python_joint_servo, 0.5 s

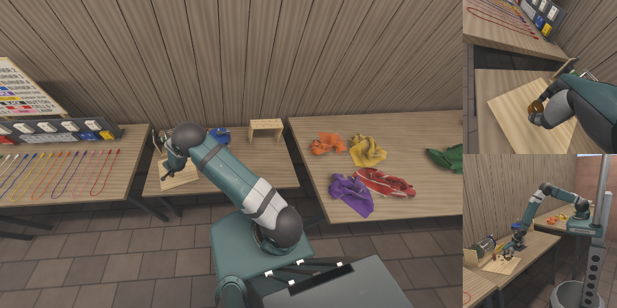R joints -37 61 95 -13 13, 537 392 92, -6 13 -99, 89 45 0, 11, tips 15 28 124, 15 65 125, 7 44 65. Torso joints 704. Camera 10 154 926, 56 -15 -82, -26 -96 0
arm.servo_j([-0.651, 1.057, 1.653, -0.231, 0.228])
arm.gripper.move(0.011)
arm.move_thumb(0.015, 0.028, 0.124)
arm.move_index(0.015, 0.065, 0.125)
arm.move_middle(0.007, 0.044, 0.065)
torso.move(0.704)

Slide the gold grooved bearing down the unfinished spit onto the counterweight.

arm.servo_j([-0.506, 0.786, 1.864, -0.165, 0.220])
arm.gripper.move(0.000)
arm.move_thumb(0.016, 0.033, 0.122)
arm.move_index(0.016, 0.060, 0.124)
